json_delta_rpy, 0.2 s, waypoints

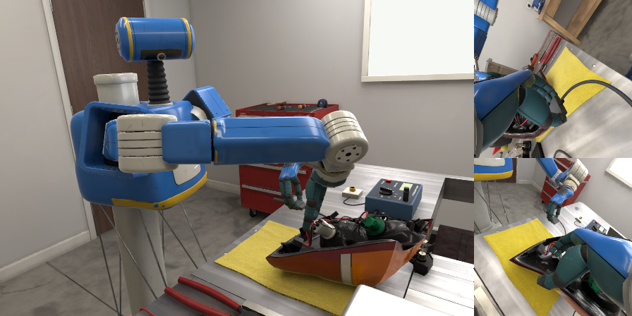R 560 -215 172, -24 -12 -96, -7 99 -10, 58, tips 15 10 124, 21 83 126, 4 83 125. L 474 41 91, 28 -12 -95, 18 98 -7, 40, tips 15 -18 124, 21 -73 125, 4 -73 125. Base. Camera 672 -841 489, -38 88 -27, 92 38 -6

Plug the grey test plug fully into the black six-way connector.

{"right": {"position": {"x": 0.0, "y": -0.2, "z": -0.1}, "rotation": {"roll": 0.1, "pitch": 0.0, "yaw": 0.0}, "grip": 0.61, "thumb": {"thumb_x": 0.2, "thumb_y": -0.2, "thumb_z": 0.0}, "index": {"index_x": 0.0, "index_y": 0.2, "index_z": 0.0}, "middle": {"middle_x": 0.0, "middle_y": -0.4, "middle_z": -0.5}}, "left": {"position": {"x": -1.1, "y": -40.0, "z": 29.7}, "rotation": {"roll": -2.7, "pitch": 4.6, "yaw": 3.4}, "grip": 0.26, "thumb": {"thumb_x": 2.4, "thumb_y": -32.6, "thumb_z": -10.0}, "index": {"index_x": -0.7, "index_y": 19.8, "index_z": -5.8}, "middle": {"middle_x": 0.2, "middle_y": 13.0, "middle_z": -4.0}}, "base": {"forward": 0.0, "left": -0.2, "turn_left": 0.0}}
